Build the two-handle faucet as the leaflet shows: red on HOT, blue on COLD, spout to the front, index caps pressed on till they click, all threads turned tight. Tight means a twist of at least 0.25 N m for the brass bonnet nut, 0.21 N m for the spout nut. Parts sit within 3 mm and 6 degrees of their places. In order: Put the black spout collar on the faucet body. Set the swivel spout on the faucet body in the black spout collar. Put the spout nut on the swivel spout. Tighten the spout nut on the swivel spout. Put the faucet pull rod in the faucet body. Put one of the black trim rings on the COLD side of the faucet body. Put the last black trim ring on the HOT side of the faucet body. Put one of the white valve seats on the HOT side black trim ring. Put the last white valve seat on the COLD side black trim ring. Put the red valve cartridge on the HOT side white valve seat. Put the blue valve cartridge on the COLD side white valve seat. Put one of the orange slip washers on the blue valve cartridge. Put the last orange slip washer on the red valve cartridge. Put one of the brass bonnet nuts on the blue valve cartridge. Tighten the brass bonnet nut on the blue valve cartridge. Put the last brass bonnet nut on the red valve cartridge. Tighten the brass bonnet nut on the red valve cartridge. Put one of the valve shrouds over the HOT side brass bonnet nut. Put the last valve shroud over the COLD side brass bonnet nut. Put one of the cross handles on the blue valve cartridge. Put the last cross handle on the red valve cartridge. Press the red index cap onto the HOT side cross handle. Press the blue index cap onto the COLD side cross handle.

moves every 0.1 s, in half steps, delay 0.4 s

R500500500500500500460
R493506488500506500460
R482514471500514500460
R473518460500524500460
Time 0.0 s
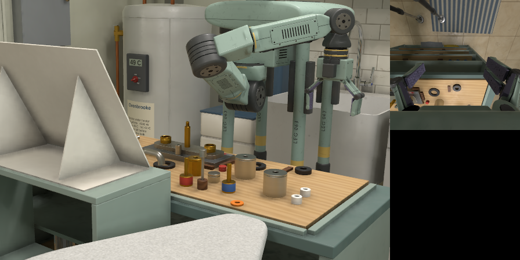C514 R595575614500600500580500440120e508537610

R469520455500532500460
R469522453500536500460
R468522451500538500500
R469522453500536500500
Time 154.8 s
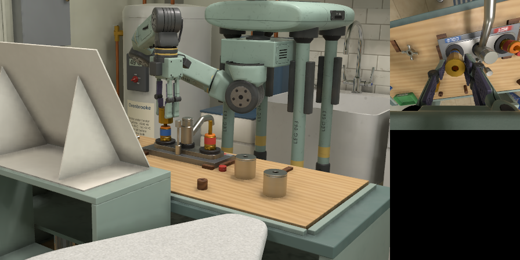C514 R481576622500600500567500426039e462541706

R500510500
R500512500
R500512500
R500510500
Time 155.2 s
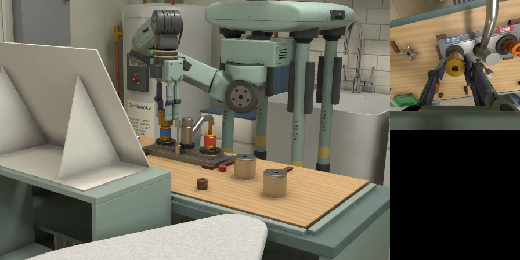C514 R481578622500600500567500426039e462542706

R500510500
R500510500
R500510500
R500510500
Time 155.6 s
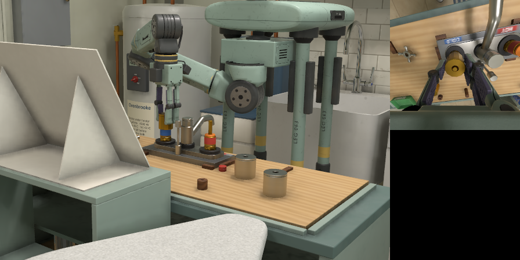C514 R481581622500600500567500425039e461544707

R500512500
R500512500
R500510500
R500510500
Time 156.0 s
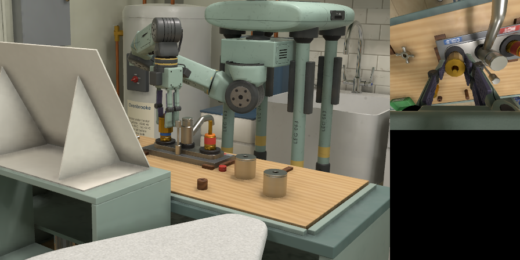C514 R481583622500600500567500426039e461545707

R500508500
R500506500
hold
hold
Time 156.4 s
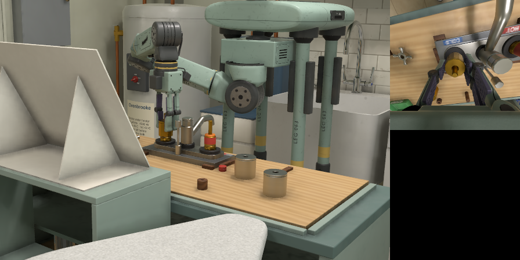C514 R481586622500600500567500426039e460546707

R501504502500546500500
R501504502500592500500e522452518
R500504503500612500500
R498504501500614500500e515474509
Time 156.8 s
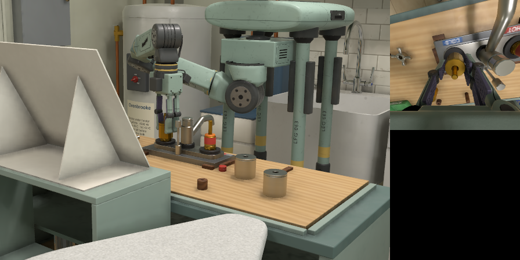C514 R481587622500600500567500426039e460547707

R498504501500612500500e501500502
R498504501502610499500e503494500
R498504501502612499500e501498502
R498504501500614500500e497508500
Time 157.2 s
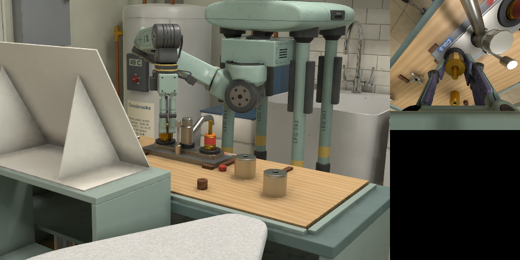C514 R481587622500600500499500400039e464538710

R500504503500614500500e501500502
R500504503502612499500e500500500
R500504503502612499500e497506500
R500504503502612499500e501498502
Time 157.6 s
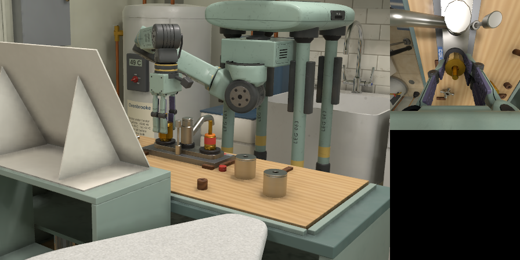C514 R481587622500600500426500433039e464538710

R500502503502612499500e500500500
R500502503502612499500e496508498
R500502503502614499500e501498502
R500502503502612499500e500500503
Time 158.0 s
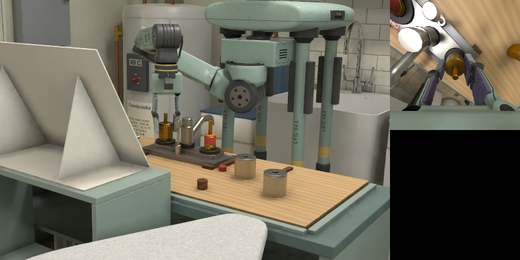C514 R481587622500600499400500499039e464538710

R500502503500612497500e496510501
R500502503499612498500e500502503
R500502503499612498500e500504503
R500502503500612500500e496510501
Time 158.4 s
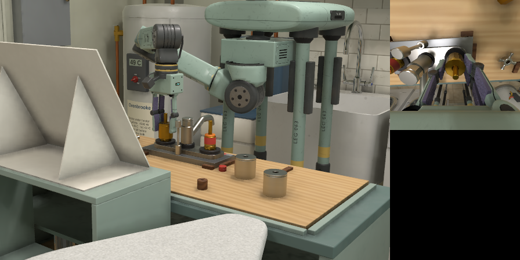C514 R481587622499600500439500579039e465538710

R500502503502614499500e501498502
R500502503500612500500e505492503
R500502503500592500500e503496503
R500502503500574500500
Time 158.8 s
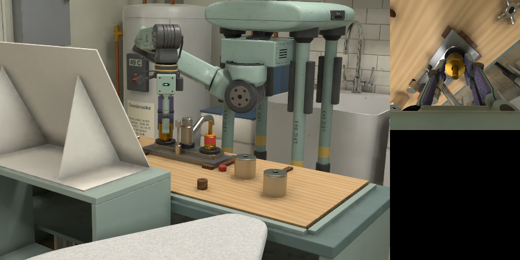C514 R481587622500600500506501600039e465538710

R501502502500542500500
hold
hold
R500500500
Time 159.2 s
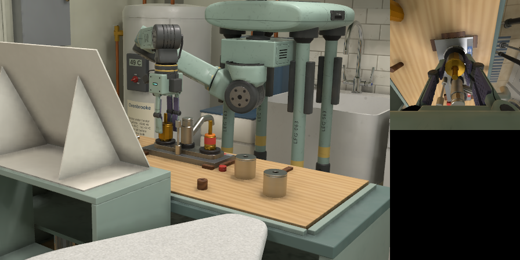C514 R481587622500600500576501565039e465536710

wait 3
R500500500500500500511
R500502500
R501502502
R501502502
R500500500500498500500
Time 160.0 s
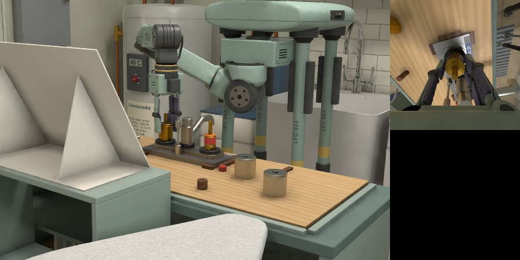C514 R481587622500600500580501560039e466535711

R500500500500464500500
R500500500500422500500
R500502500500398500500
R500500500500392500500e471560480
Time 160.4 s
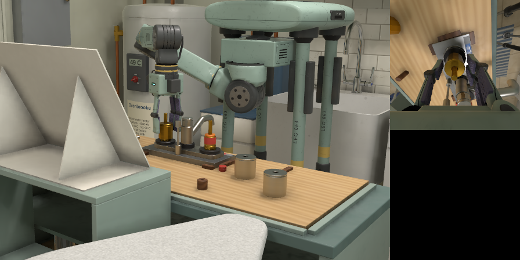C514 R481587622500600500580501560050e466535711

R500500500501394502500e484534487
R500500500501394502500e494514492
R500500500500392500500e502498499
R500500500500390500500e500498500
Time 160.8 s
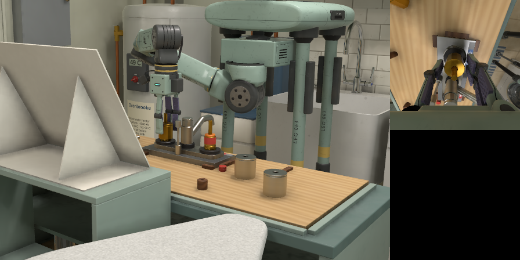C514 R481587622500600499543501590050e463542709

R500500500500392500500e499502498
R500500500500392500500e502496499
R500502500500394500500e499504498
R500500500500394500500e500498500
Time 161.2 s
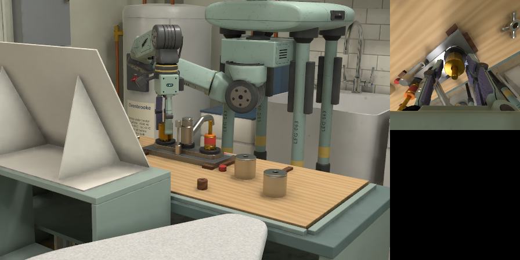C514 R481587622500600500456500590050e460547708

R500500500500390500500e500500500
R500500500500392500500e500500500
R500500500500390500500e503494500
R500500500500392500500e499502498
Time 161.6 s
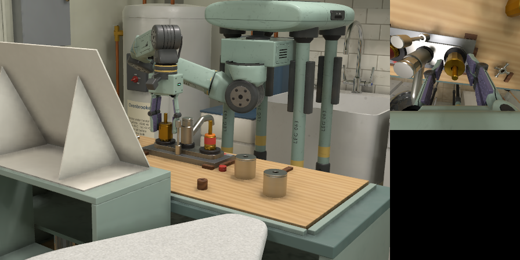C514 R481588622500600500408500540050e460547707

R500500500500392500500e500500500
R500500500500392500500e500500500
R500500500500392500500e500500500
R500500500500392500500e501496502
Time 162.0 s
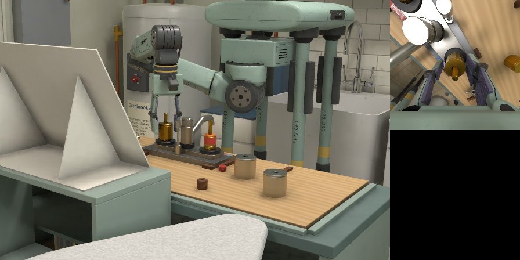C514 R481588622500600500412500452050e460547707

R500500500500392500500e499502498
R500500500500392500500e501496502
R500500500500392500500e501498502
R500500500500394500500e500500500
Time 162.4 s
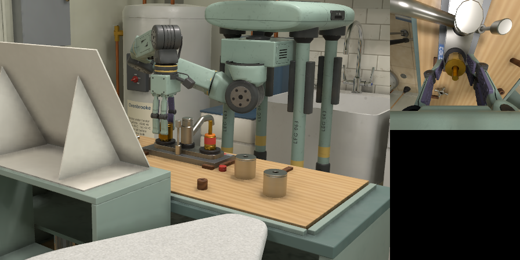C514 R481588622500600500474500403050e460547707

R500500500500394500500e501498502
R500500500500394500500e496508498
R500500500500426500500
hold
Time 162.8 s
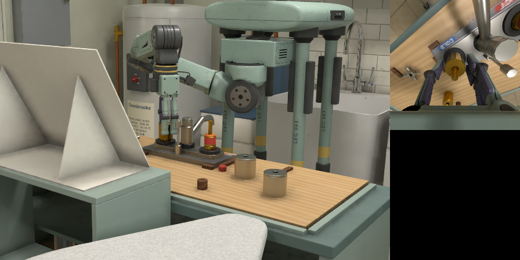C514 R481588622500600500551500414050e460547707

hold
hold
R500500500500500500479
hold
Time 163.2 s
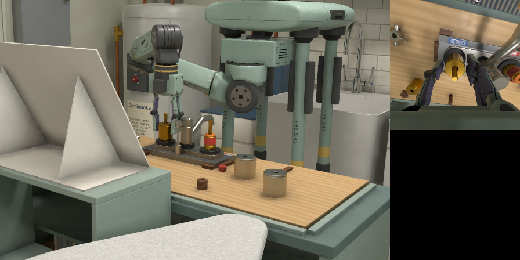C514 R481587622500600500591500459050e459549707

hold
hold
hold
hold
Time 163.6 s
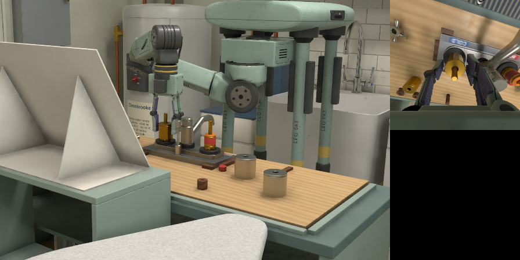C514 R481588622500600500592500461048e459549706

R500500500500516500500
R500500500500560500500e516464513
R500500500500596500500
R500500500500608500500
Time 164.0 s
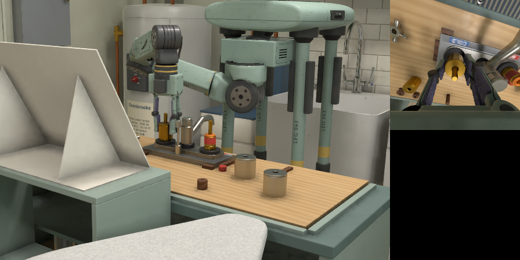C514 R481588622500600500592500461039e459549706

R500500500500610500500e515470509
R500500500500612500500e508484504
R500500500500612500500e503494500
R500500500500612500500e497506500
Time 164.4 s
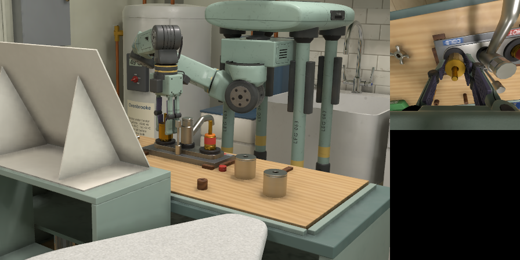C514 R481588622500600500563500422039e462543708

R498500501500608500500e500502500
R498500501500612500500e503498500
R498500501500614500500e501498502
R498500501500612500500e500500500
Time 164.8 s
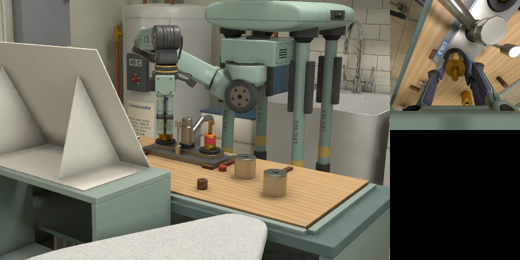C514 R481588622500600500485500401039e464538710

R498500501500610500500e499502498
R498500501500610500500e500502500
R500500503500612500500e500500500
R500500503500612500500e500502500
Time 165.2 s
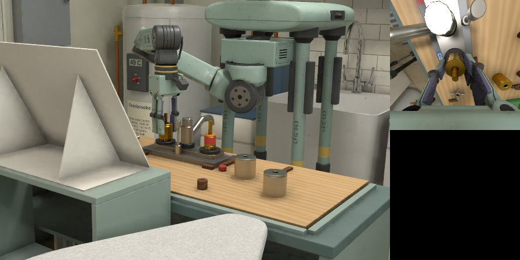C514 R481588622500600500417500445039e464538710

R500500503502612499500e500500500
R500500503502610499500e500500500
R500500503500614500500e498502501
R500500503500610500500e498504501
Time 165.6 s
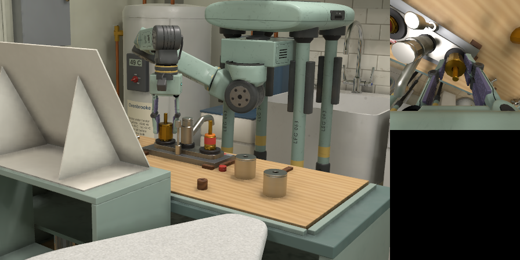C514 R481588622500600500403500524039e464538710

R500500503499608498500e505494503
R500500503499610498500e503498503
R501500502500612500500e497506500
R501500502500610500500e500500500
